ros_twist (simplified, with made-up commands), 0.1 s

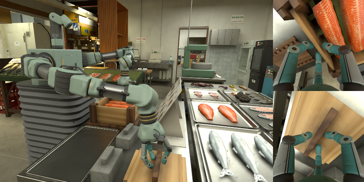R 693 -378 42, 20 -4 -98, -98 0 -21, 40, tips 0 -28 147, 24 14 147, -24 14 147. L 413 128 114, 0 -4 -100, 0 -100 4, 25, tips 0 20 147, 18 -10 147, -18 -10 146. Base. Camera 743 -902 427, -23 94 -24, 97 24 1

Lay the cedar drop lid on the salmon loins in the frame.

right_twist: {linear: {x: 0.004, y: -0.001, z: -0.001}, angular: {x: 0.00, y: 0.00, z: 0.00}}
right_gripper: {position: 0.023}
right_thumb: {thumb_x: 0.000, thumb_y: 0.070, thumb_z: 0.000}
right_index: {index_x: -0.070, index_y: -0.040, index_z: 0.000}
right_middle: {middle_x: 0.070, middle_y: -0.040, middle_z: 0.000}
left_twist: {linear: {x: 0.000, y: 0.000, z: 0.000}, angular: {x: 0.00, y: 0.00, z: 0.00}}
left_gripper: {position: 0.025}
left_thumb: {thumb_x: 0.000, thumb_y: 0.000, thumb_z: 0.000}
left_index: {index_x: 0.000, index_y: 0.000, index_z: 0.000}
left_middle: {middle_x: 0.000, middle_y: 0.000, middle_z: 0.000}
cmd_vel: {linear: {x: 0.000, y: 0.000}, angular: {z: 0.00}}
